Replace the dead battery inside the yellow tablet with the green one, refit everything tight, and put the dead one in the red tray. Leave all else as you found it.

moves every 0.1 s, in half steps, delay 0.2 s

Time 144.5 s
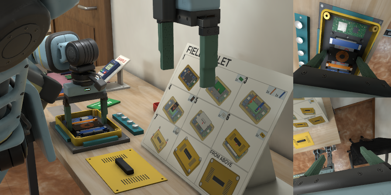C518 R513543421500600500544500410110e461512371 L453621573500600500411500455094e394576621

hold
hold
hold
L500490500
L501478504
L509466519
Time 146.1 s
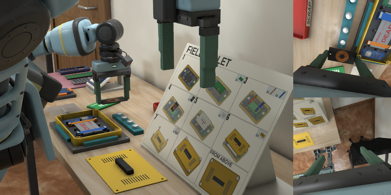C518 R513543421500600500544500410110e461512370 L471614610500600499410499456083e395573621

L507560513
L502550500
L500534498
L500516498
hold
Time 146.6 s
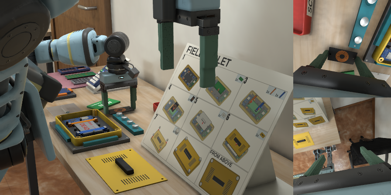C518 R513543421500600500544500410110e461512370 L474626616500600500410500456083e397577620

hold
L500500500
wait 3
L500500500500500500510
L500500500500500500509
hold
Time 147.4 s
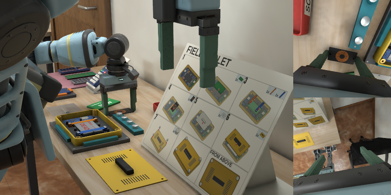C518 R513543421500600500544500410110e461512370 L474626616500600500410500456084e397578620

hold
hold
L500482500
L500458500
L500440490
L495438479498500500505
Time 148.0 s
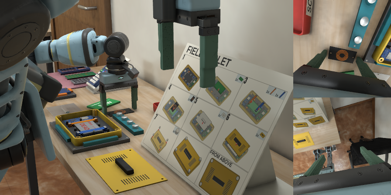C518 R513543421500600500544500410110e461512370 L474624616500600500410500456092e397577620

L486454450
L475476420500498500500
L470490400
L468498394e500496500
L468500394
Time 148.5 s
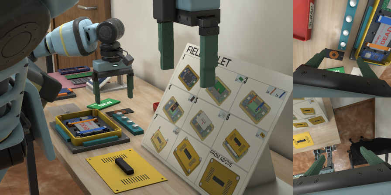C518 R513543421500600500544500410110e461512370 L470612603500600500410501456097e396574621

L468500394
L468502394
L469504396
L474508416
L481512439
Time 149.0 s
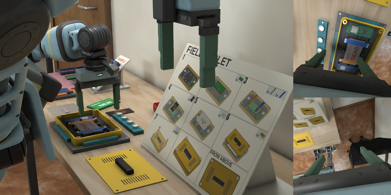C518 R513543421500600500544500410110e461512370 L461612575500600501411501455097e400574620

L490512465
L497506486
hold
hold
L500510500
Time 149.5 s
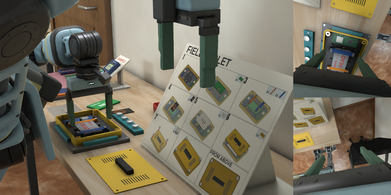C518 R513543421500600500544500410110e461512370 L458614564500600500411500455097e405576618

L500522500e496502501
L500526500
L500522498
L500520498
L500516500
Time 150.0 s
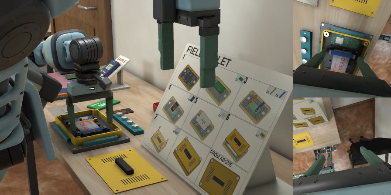C518 R513543421500600500544500410110e461512370 L458618564500600500411500455097e405576619

hold
hold
L500500500500500500481
hold
hold
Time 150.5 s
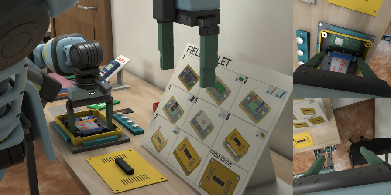C518 R513543421500600500544500410110e461512370 L458621564500600500411500455097e404578619

hold
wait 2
L500488500
L503476497
L510466481
L521462460
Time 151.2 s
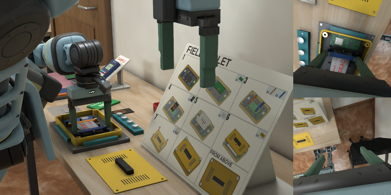C518 R513543421500600500544500410110e461512370 L458619564500600500411500455087e404578619

L535474432
L547490413500502500500e597480458
L545512413e586476457
L535526430e566492459
L519548458
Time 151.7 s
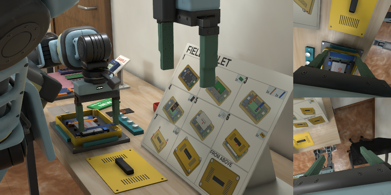C518 R513543421500600500544500410110e461512370 L467614546500600500410500456087e425572609

L507562486
L500552500
L500534500
L500516500
L500506500
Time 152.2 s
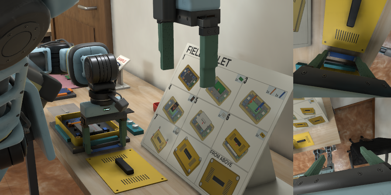C518 R513543421500600500544500410110e461512370 L470625540500600500410500456087e430578606

hold
hold
L500500500
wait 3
L500500500500500500510
L500500500500500500509
hold
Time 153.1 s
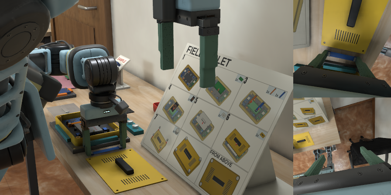C518 R513543421500600500544500410110e461512370 L470626540500600500410500456088e430579606

hold
L500490500
L500468500
L498446507
L492438518
L480446538
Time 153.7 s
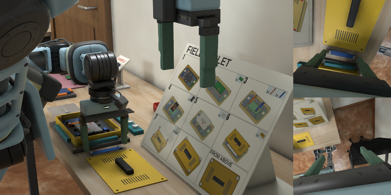C518 R513543421500600500544500410110e461512370 L470622540500600500410500456096e430577606

L465468568
L455486593
L448496601e387496550
L448500601e382494541
L448502599e380496531
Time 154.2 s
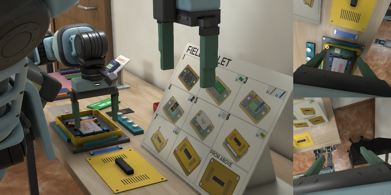C518 R513543421500600500544500410110e461512370 L460612560500600500410500456096e410572617

L452504590
L463510570
L476512547
L489508523
hold
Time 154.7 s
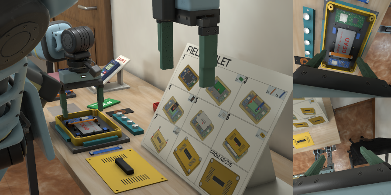C518 R513543421500600500544500410110e461512370 L450614580500600499410500456096e387572622

hold
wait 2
L502510500
L502520501
L500526502
L500524500
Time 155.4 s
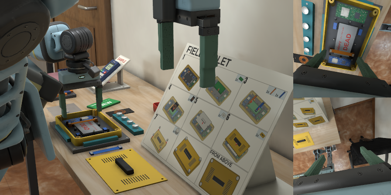C518 R513543421500600500544500410110e461512370 L449615582500600500410500456096e384572622

L500520498
L500516500
hold
L500502500
hold
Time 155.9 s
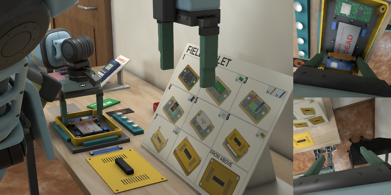C518 R513543421500600500544500410110e461512370 L449621582500600500410500456096e384574622

L500500500500498500482
hold
L500500500500500500500
hold
hold
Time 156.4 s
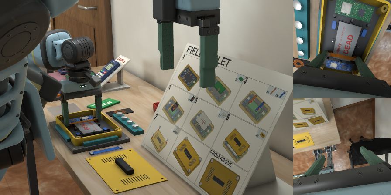C518 R513543421500600500544500410110e461512370 L449621582500600500411500455087e384574622

hold
L500488500
L499476502
L490466519
L479464540
L465474570
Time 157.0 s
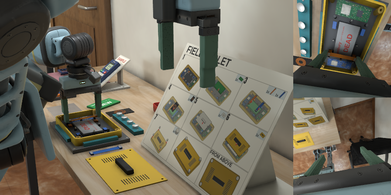C518 R513543421500600500544500410110e461512370 L449618582500600500410500456087e384574622

L456490589
L457510586
L463526570
L479548540
L493560514
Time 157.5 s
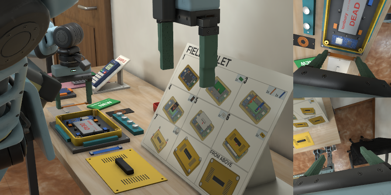C518 R513543421500600500544500410110e461512370 L439615602500600499410500456087e366571621

L498552500
L500534498
L500516500
hold
hold
